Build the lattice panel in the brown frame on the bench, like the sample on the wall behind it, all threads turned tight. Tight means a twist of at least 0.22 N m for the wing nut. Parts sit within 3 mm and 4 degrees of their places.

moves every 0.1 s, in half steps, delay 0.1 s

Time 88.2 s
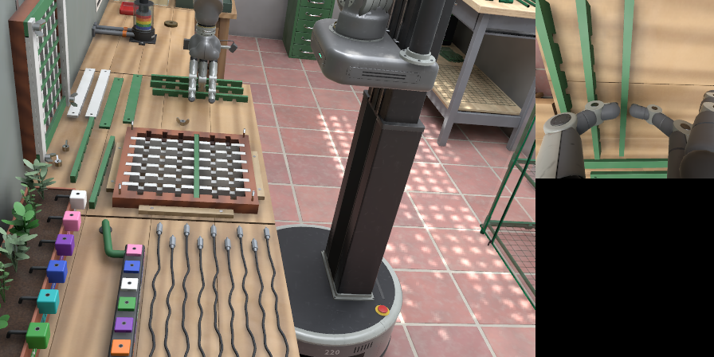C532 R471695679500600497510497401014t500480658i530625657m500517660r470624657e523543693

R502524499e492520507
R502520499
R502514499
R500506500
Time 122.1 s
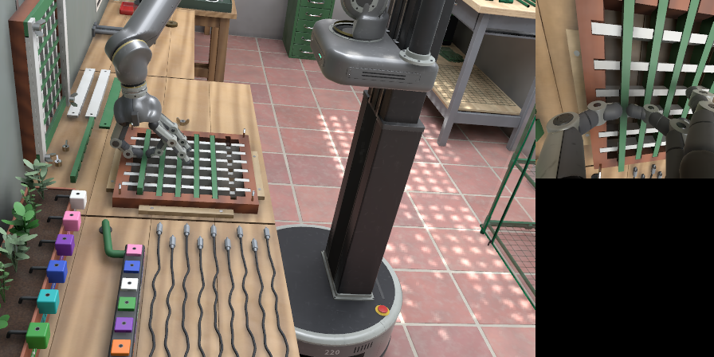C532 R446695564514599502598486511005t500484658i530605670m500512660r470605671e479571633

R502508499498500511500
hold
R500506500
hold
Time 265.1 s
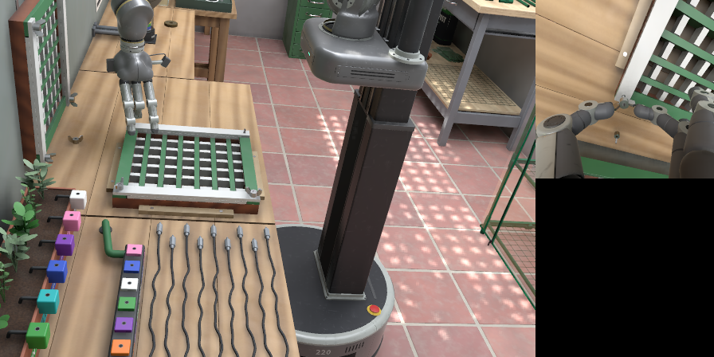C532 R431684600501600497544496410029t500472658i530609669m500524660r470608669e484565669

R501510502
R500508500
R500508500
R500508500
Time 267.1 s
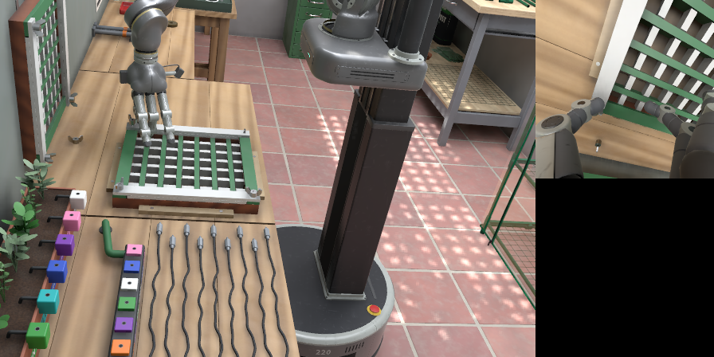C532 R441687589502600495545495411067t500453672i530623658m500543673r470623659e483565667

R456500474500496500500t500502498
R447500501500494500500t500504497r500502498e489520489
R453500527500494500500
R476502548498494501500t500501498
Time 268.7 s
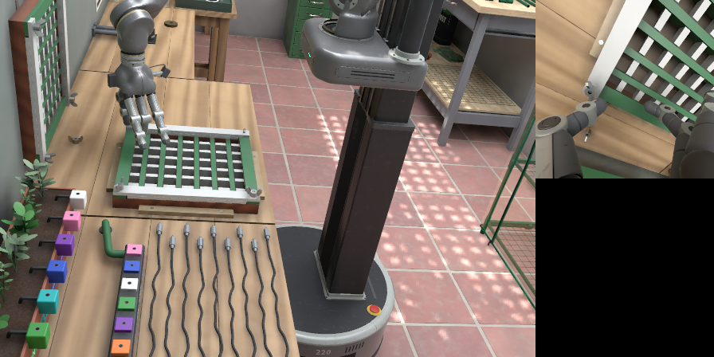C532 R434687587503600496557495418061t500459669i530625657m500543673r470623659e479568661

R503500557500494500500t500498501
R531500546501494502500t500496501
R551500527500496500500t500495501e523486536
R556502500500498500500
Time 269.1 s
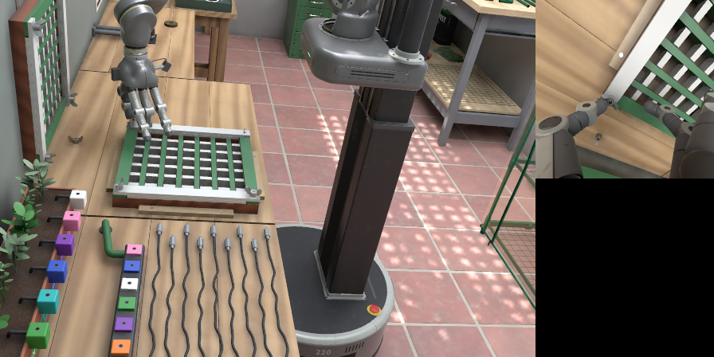C532 R436687597503600496561495421062t500458669i530625657m500543673r470623659e483566667

R549502472500496500500t500498501
R526500451
R500500444499496498500t500503500
R473500457499494498500
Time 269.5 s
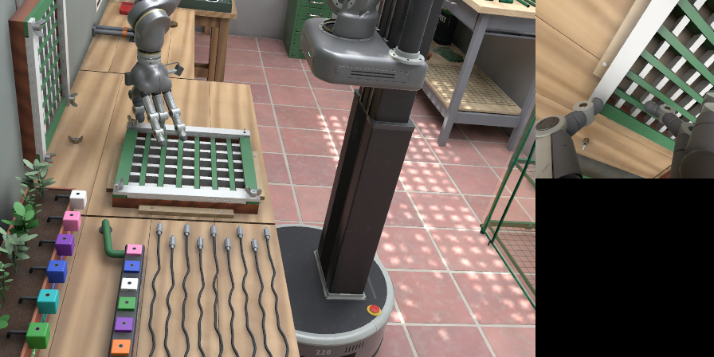C532 R443687591503600496562495422067t500453671i530625657m500543673r470623659e483565667

R455500477500494500500t500504499e483518472
R451500506500494500500t500503499e493516492
R458502531500494500500e502510512
R481502550498496501500t500499500e512504530
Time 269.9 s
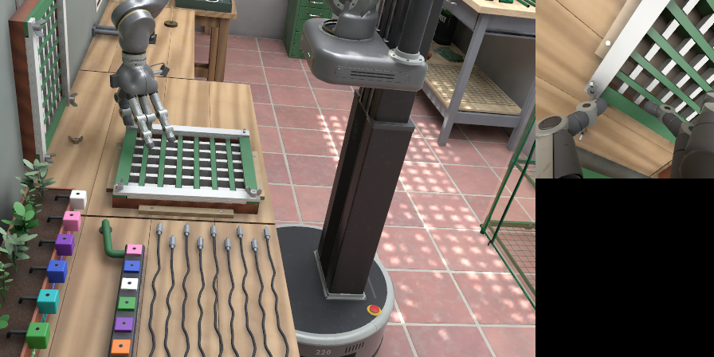C532 R435687588504600496566495425061t500459669i530625657m500543673r470623659e480568661

R506502555500496500500t500497501e519494538
R534500543500496500500t500495501
R552500523500496500500
R556502495500496500500t500497500
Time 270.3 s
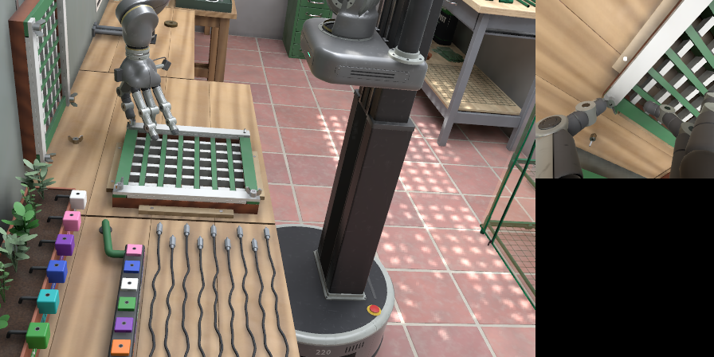C532 R437687598503600496569495427063t500457670i530625657m500543673r470623659e483567668

R548500469500496500500
R524500450502496499500e485502473
R496500446499494498500t500503499
R469500458499494498500t500504499
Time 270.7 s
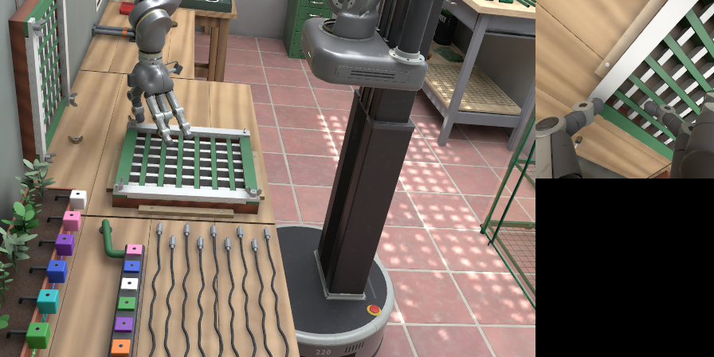C532 R444687591503600497571495430067t500453670i530625657m500543673r470623659e483565667

R452500480500496500500t500504500
R450500509500496500500
R460502535500494500500
R483502551498494501500t500498501e512506532
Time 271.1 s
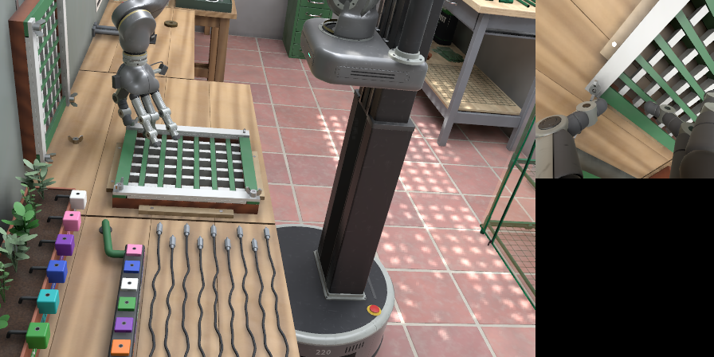C532 R435687589504600497573495432060t500460669i530625657m500543673r470623659e480567662

R511502556498496501500e522498545
R538500543500496500500t500496501e524488540
R554500522500496500500t500496501e520486529
R554502490500496500500
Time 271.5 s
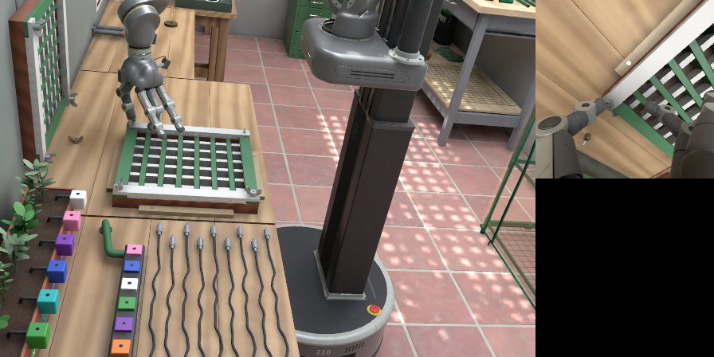C532 R439687599504600496576495435064t500456670i530625657m500543673r470623659e484566669

R542500464500496500500
R516500453502496499500
R493500453499496498500t500503499
R488500470499496498500t500504499
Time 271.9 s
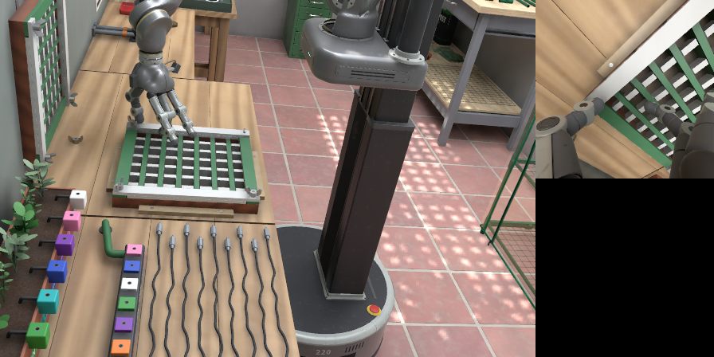C532 R445687592504600497578495437066t500454671i530625657m500543673r470623659e483564668

R493500488
hold
hold
R503492501
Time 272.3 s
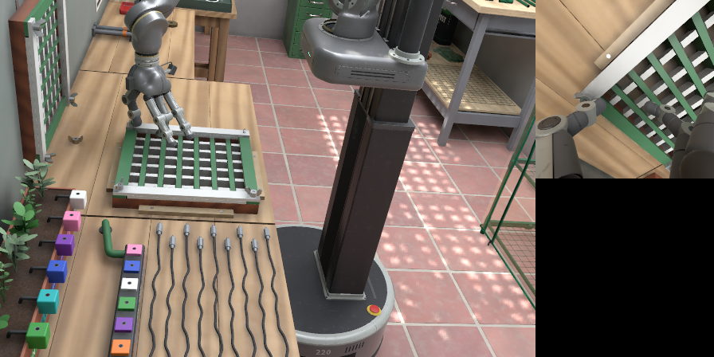C532 R444687590504600497579495438062t500457670i530625657m500543673r470623659e482565664

R499486509t500501498m500496494r500502498
R456486543499500498500t500507492m500488487e508506521
R416490571497500497500t500510489m500488489e509518529
R431498555m500489493r500502498e505516518
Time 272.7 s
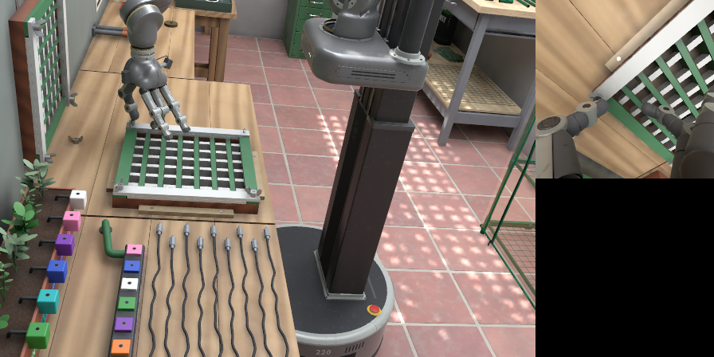C532 R437685596505600496579494439049t500463665i530625657m500535664r470623659e483565667

R477506518m500491498e500510504
R499510498t500502498e497508499
R502512499t500502500m500495500
R501514502t500505501m500495500
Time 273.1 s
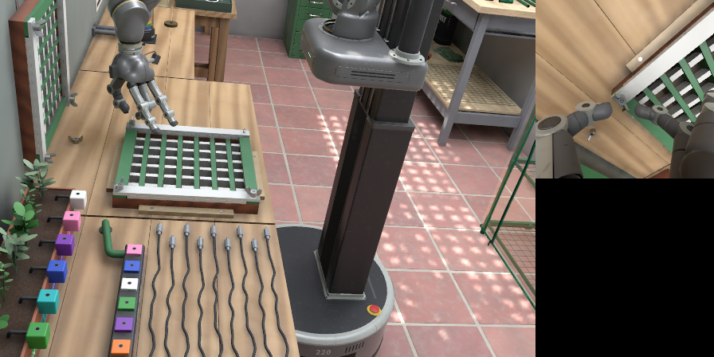C532 R431686600506600495579493439033t500469657i530625657m500525660r470622660e483568669

R500514500t500506501m500495500
R502516499
R500516500t500508500m500495500
R500514500t500510500m500495500
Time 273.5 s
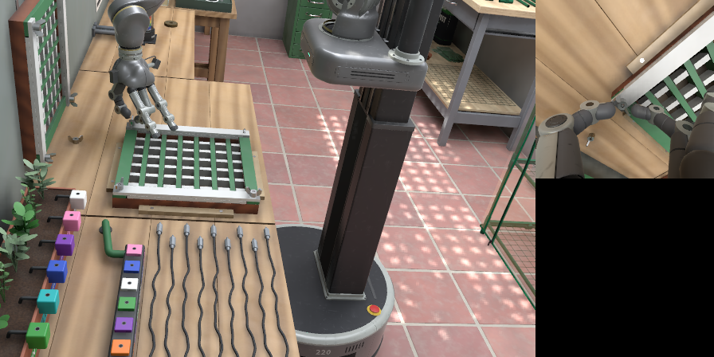C532 R432690600506600495579493439022t500474658i530625657m500520660r470622660e482570668

R500510500500502500500t500499499m500498499
R500506500500508500500t500502497i500497502m500492496r500500499
R502502499500518500500t500505496i500494505m500486493r500497503
R500500500500540500500t500511495i500493506m500482491r500494505e503504507
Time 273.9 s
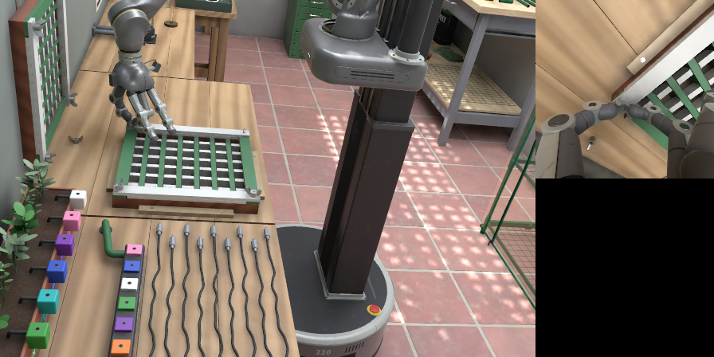C532 R431692600505600495576493435013t500478657i530623659m500514658r470620661e482571668

R500500500500562500500t500507497i500492506m500489495r500493506
R498500501500578500500t500508496i500492506m500488494r500492506e504504511
R498500501500584500500t500509495i500492506m500486492r500493505
R501500502500586500500i500492505
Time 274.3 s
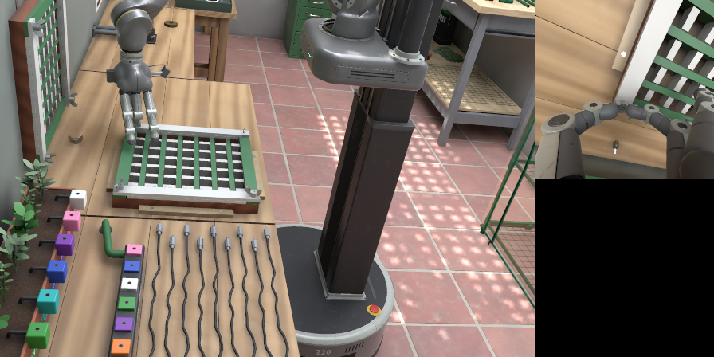C532 R431692600502600494535493407011t500479657i530614666m500513658r470611668e483571670

R501500502500586500500t500512494i500492505m500483491r500499501e505500509
R501500502500578500500t500511495i500492505m500484492
R501500502497570499500i500492505m500485493r500501499
R500502500497556499500t500509495i500492504m500486493
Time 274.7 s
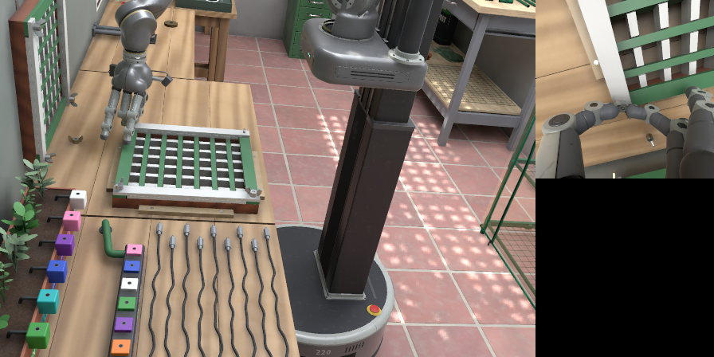C532 R431691600498600494475493403011t500479658i530604672m500513659r470608670e484571671

R502502499500542500500t500508496i500495502m500488494r500499500e501502504
R502502499500524500500t500507496i500497501m500489495r500497502
Rt500506497i500496501m500491496r500495503
Rr500495503
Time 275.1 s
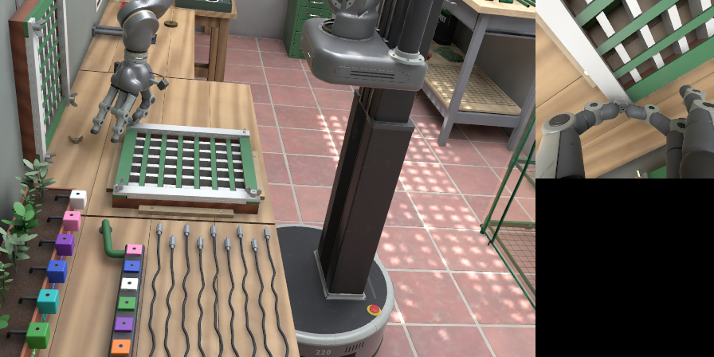C532 R431691600496600494451493413011t500479658i530598675m500513659r470606671e484571672

Rt500505497m500492496r500498501
R502502499500506500500m500493497r500498501
R502502499500536500500
R500502500499564498500r500498501e497504497
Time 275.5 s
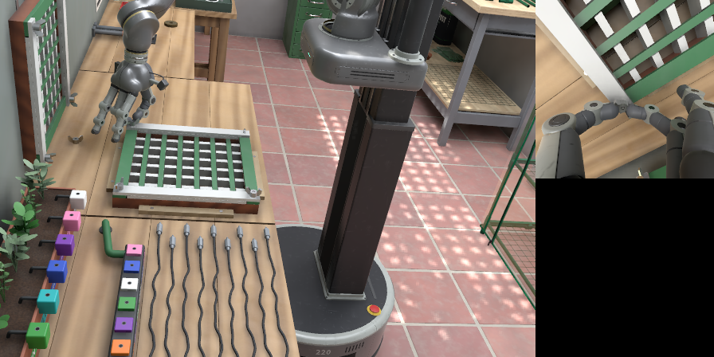C532 R431691600495600494447493416011t500479658i530594676m500513659r470602673e484570672

R502502499499550498500
R502502499500522500500m500492496
Rm500491496r500498501
Rt500506497
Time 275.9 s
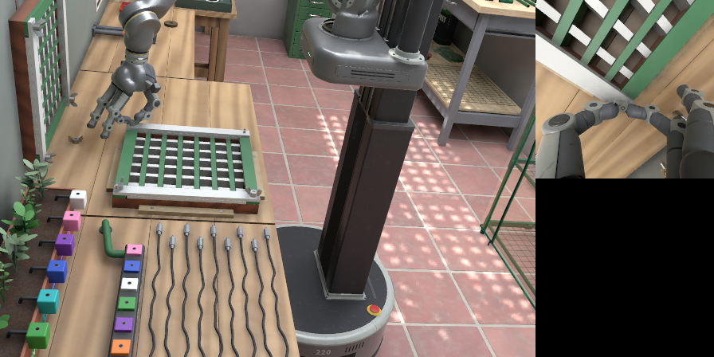C532 R430691600494600496425493434012t500479658i530594676m500514660r470601674e484570671

R502502499499500498500t500505497m500492496r500499500
R502502499499492498500t500502499m500497499
R502502499500482500500t500499500m500501500r500501499
R502498499500480500500t500498500m500502500
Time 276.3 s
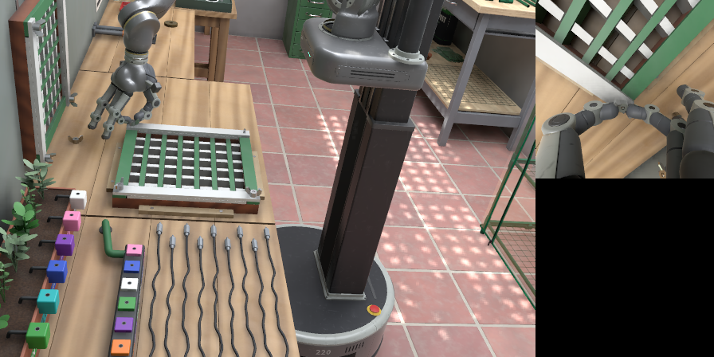C532 R430691600495600495429493430011t500479658i530594676m500513659r470599674e484570671

R502492499500482500500t500496500m500504500
R500478500500488500500i500502499m500505500r500502499
R497464499500492500500t500499500i500516492m500505500r500512493e508482505
R487464494501488502500t500501500i500520489r500516490e504486499
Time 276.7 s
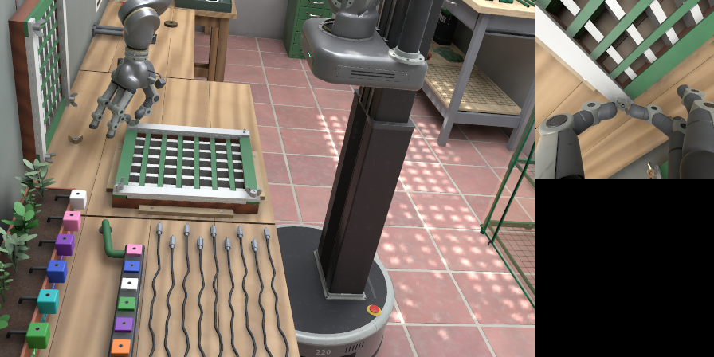C532 R431688600495600495438493422019t500476658i530595676m500517659r470601673e484568671

R472472489502480506500m500502501r500516489e494490483
R446484476505464513500i500516489r500514490e483496468
R421496466507450519500i500511492r500510492e475510456
R406508461506440521500i500509493e472524455
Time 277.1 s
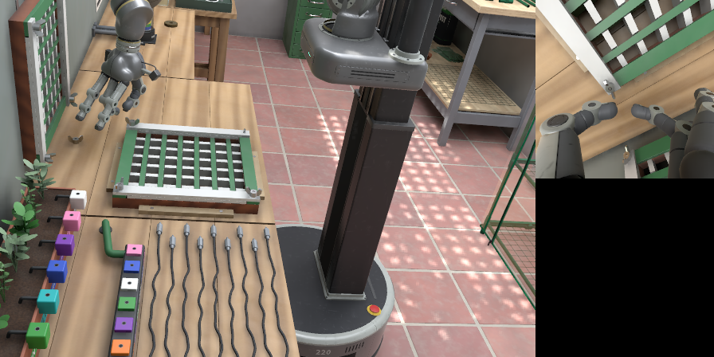C532 R422683596489599495457491410020t500477658i530618663m500520660r470620661e483566669

R401518461503436525500e475534463
R412534467500442523500e479546474
R428548474499452520500i500501499r500501499e483558483
R453546484499470513500i500501499e487552488
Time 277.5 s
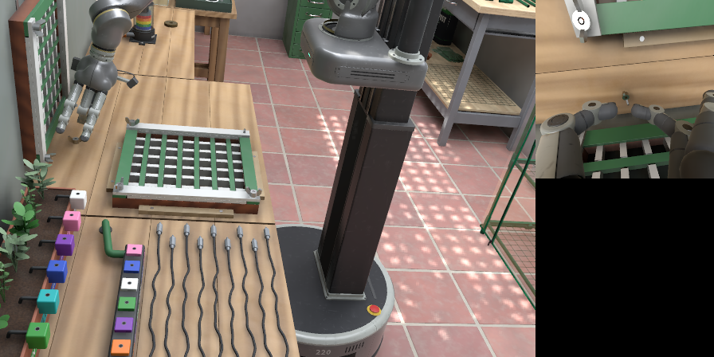C532 R401688589477597490503490401020t500477658i530624658m500520660r470624658e478574660

R480534493498486507500
R495516498
hold
hold
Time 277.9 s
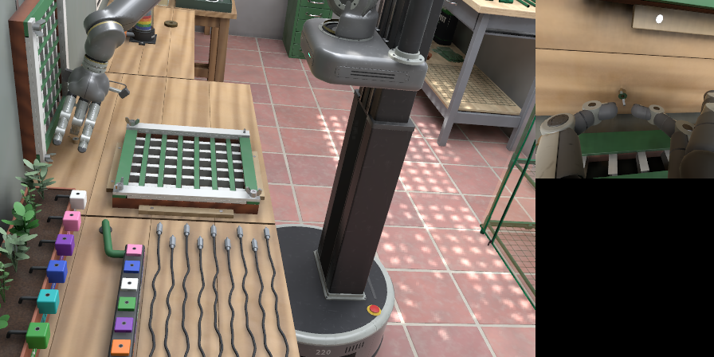C532 R397694587474596487514490401020t500477658i530624657m500520660r470625657e476582658

hold
R500506500
R500514500
R499526498
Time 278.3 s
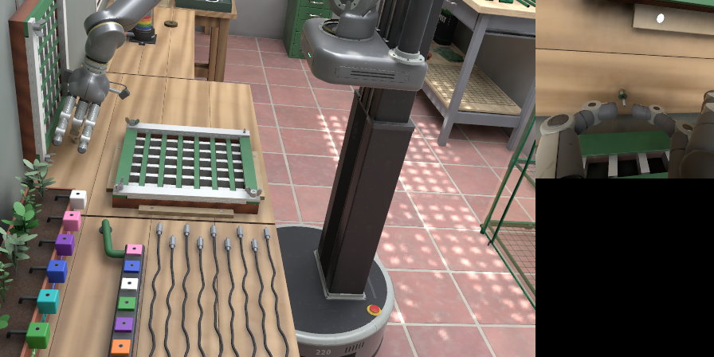C532 R397695587474596486514490401020t500477658i530625657m500520660r470625657e476582658

R500532500
R500528500
R500518500
hold
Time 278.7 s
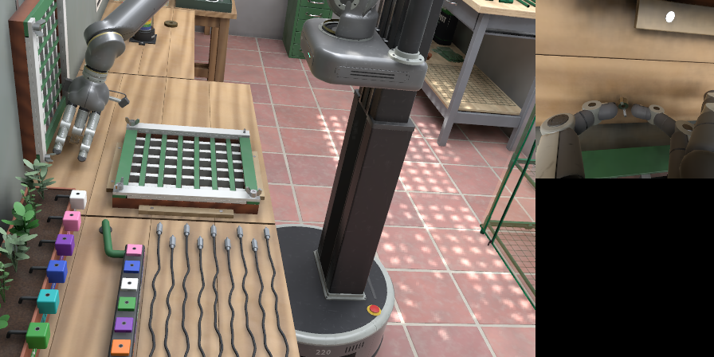C532 R396701587474596486513490401020t500477658i530625657m500520660r470625657e475585657

hold
hold
Rt500505500m500495500
hold
Rt500505500m500495500
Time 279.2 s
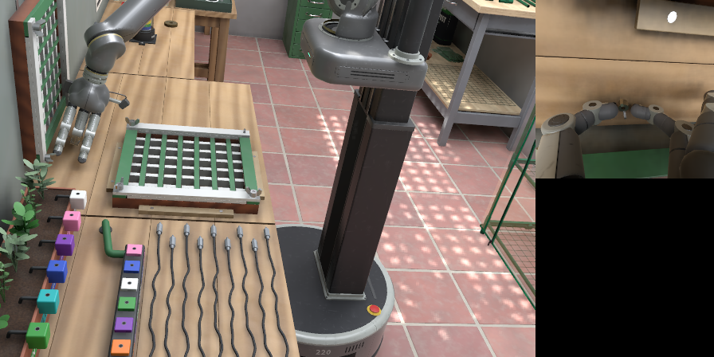C532 R397702587474596487513490401016t500479658i530625657m500518660r470625657e475586656

Rt500504500m500495500
Rt500503500m500495500
Rt500503500m500495500
Rt500500499i500499501m500497498r500498502
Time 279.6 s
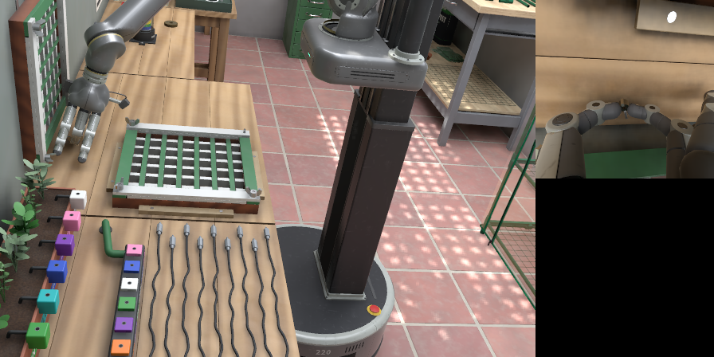C532 R397702587474596487513490401009t500482659i530625657m500514661r470625657e475586656

Rt500501498i500494505m500496497r500493506
R501498502i500493506r500493506
R501490502i500493506m500497498r500492506
R500488500i500492506r500493505
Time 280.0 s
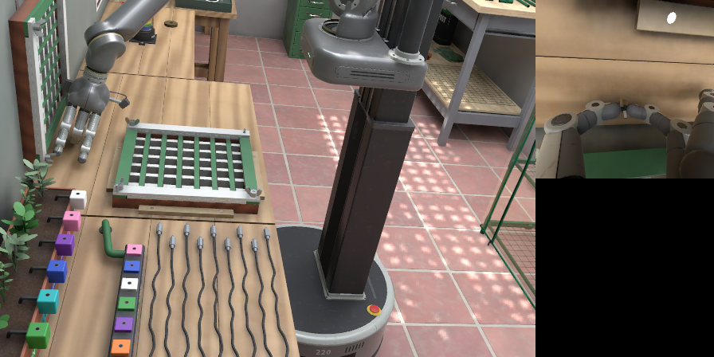C532 R397701587474596487513490401009t500481658i530619662m500513660r470619662e475586657

Rr500493505
Rr500493505
R498498501i500496503
hold
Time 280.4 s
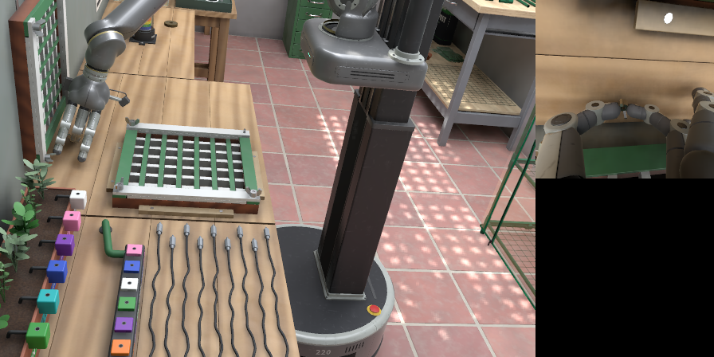C532 R397700587474596487513490401009t500481658i530613667m500513660r470611668e475585657

R506490500
R518474502e509478518
R532450505e515458527
R549430505e521440533
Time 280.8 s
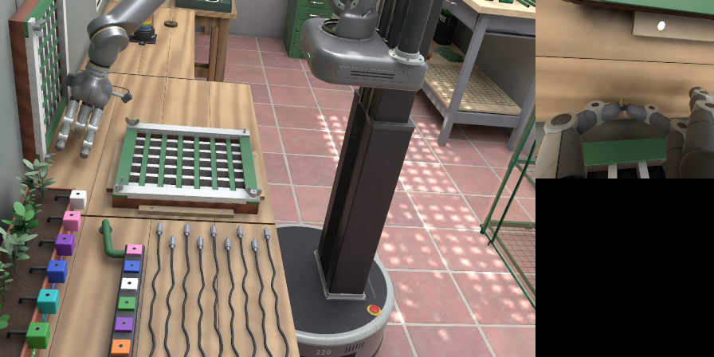C532 R399696587474596487513490401009t500481658i530610669m500513660r470609669e476582658

R533430502
R491450499t500503499i500501499m500496498r500499500
R462474495
R457492493
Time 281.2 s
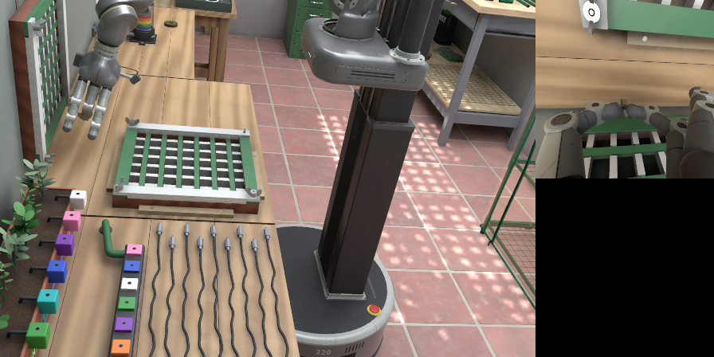C532 R402683587473595487513490401008t500481658i530610669m500513660r470608669e479572663

R471498496i500498501
R487500499
hold
R496500501501502502500
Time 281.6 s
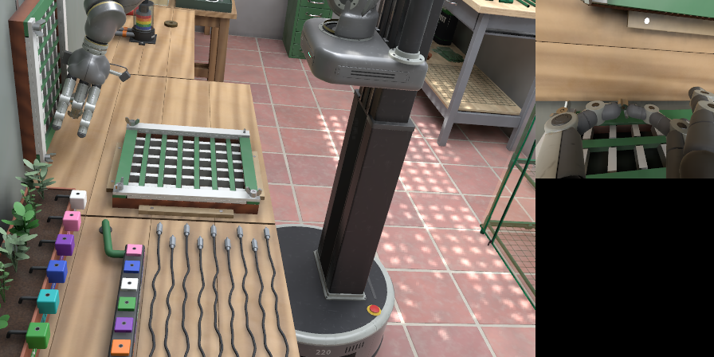C532 R397683587474596486514490402008t500482658i530609669m500513660r470608669e478573659

hold
hold
B496500500
B484500499
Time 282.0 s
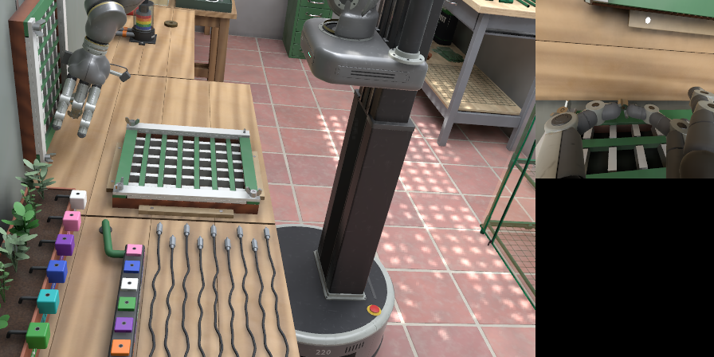C532 R397683587474596487514490402008t500482658i530608669m500513660r470608669e478573659

B469500499
Rt500502499m500497499r500501500 B456500499
Ri500501499 B449500499
R502498499 B450500498
